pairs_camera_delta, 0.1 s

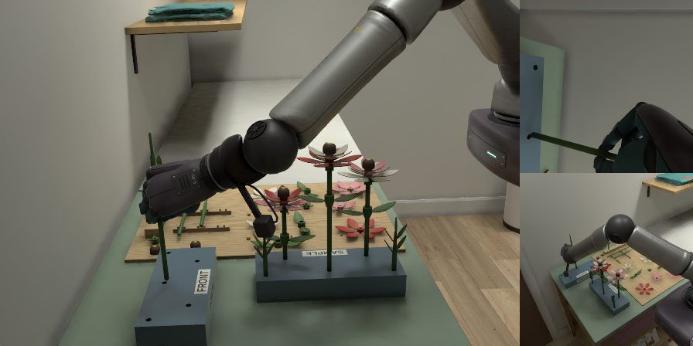R -161 70 923, -40 36 85, -86 16 -48, 0, tips 16 38 123, 16 54 125, 7 44 66, -10 42 58, -21 40 53. Base. Camera 532, -4 -94 -33

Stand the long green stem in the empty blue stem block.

position x=+0 y=+1 z=+2 rotation rx=+1.0 ry=-0.3 rz=+0.9 thumb thumb_x=+0 thumb_y=+3 thumb_z=-1 index index_x=+1 index_y=-3 index_z=-1 middle middle_x=+0 middle_y=+0 middle_z=+0 ring ring_x=+0 ring_y=+0 ring_z=+0 little little_x=+0 little_y=+1 little_z=+0
